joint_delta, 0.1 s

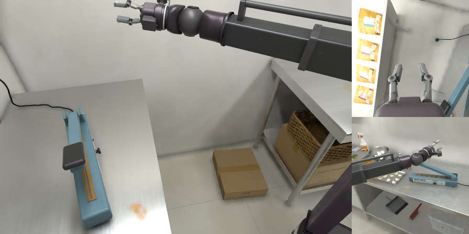R joints 86 170 167 -77 23 -27, 184 -991 478, 43 -90 9, -19 -18 -96, 35. Torso joints 811. Camera 664 -497 722, -61 -40 -69, -55 84 0

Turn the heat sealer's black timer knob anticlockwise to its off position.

R492516516403648585500
